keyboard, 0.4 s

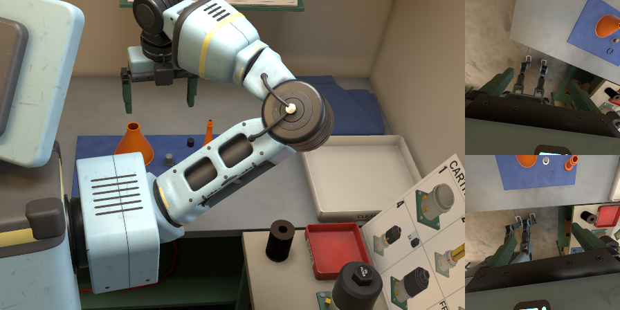R -72 737 864, 0 100 0, 96 0 27, 110. L -398 748 826, 0 100 0, 96 0 27, 110. Base. Camera 1129, 7 71 70, 100 -9 0

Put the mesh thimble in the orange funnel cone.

B -7 -36 6.1
